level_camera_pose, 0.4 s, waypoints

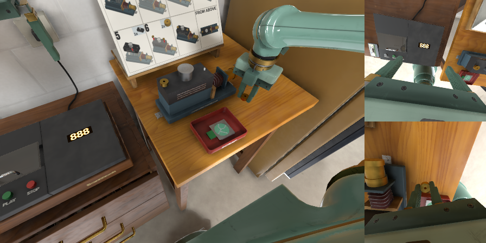R 200 390 381, -1 100 1, 76 1 -66, 22. L -301 189 271, 0 100 0, 89 0 45, 110. Base. Camera 454, 0 81 58, 100 0 0
R550598345499600501576501434022 L425547318500600500589500545110 B500500500

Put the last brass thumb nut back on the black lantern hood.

R545578348499600500600501504000
